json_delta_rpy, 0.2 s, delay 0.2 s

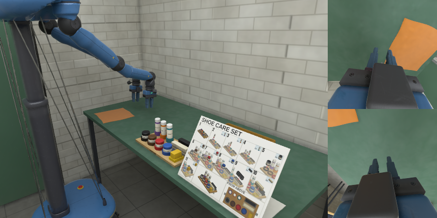R 608 -111 96, -12 0 -99, 99 -2 -12, 26. L 613 92 97, -12 0 -99, -99 1 12, 26. Base. Camera -343 -1542 680, 57 75 -33, 79 -61 -3

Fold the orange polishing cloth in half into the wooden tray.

{"base": {"forward": -1.3, "left": 9.5, "turn_left": 0.0}}
